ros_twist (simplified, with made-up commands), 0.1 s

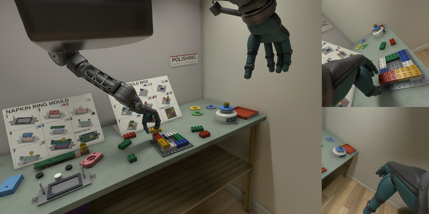R 389 -113 354, 0 0 -100, 100 0 0, 96, tips 15 -12 123, 21 106 124, 4 106 125, -13 107 122. L 239 304 76, 0 -1 -100, -97 -24 0, 38, tips 15 -20 124, 23 -74 125, 6 -74 125, -10 -40 66. Base. Camera -63 -375 430, 45 84 -32, 86 -50 -9

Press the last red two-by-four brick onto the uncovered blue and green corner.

right_twist: {linear: {x: 0.000, y: 0.000, z: 0.000}, angular: {x: 0.00, y: 0.00, z: 0.00}}
right_gripper: {position: 0.096}
right_thumb: {thumb_x: 0.000, thumb_y: 0.000, thumb_z: 0.000}
right_index: {index_x: 0.000, index_y: 0.000, index_z: 0.000}
right_middle: {middle_x: 0.000, middle_y: 0.000, middle_z: 0.000}
right_ring: {ring_x: 0.000, ring_y: 0.000, ring_z: 0.000}
left_twist: {linear: {x: -0.041, y: 0.072, z: 0.002}, angular: {x: 0.03, y: 0.02, z: 0.72}}
left_gripper: {position: 0.039}
left_thumb: {thumb_x: 0.000, thumb_y: 0.000, thumb_z: 0.000}
left_index: {index_x: 0.000, index_y: 0.000, index_z: 0.000}
left_middle: {middle_x: 0.000, middle_y: 0.000, middle_z: 0.000}
left_ring: {ring_x: 0.000, ring_y: 0.000, ring_z: 0.000}
cmd_vel: {linear: {x: 0.000, y: 0.000}, angular: {z: 0.00}}
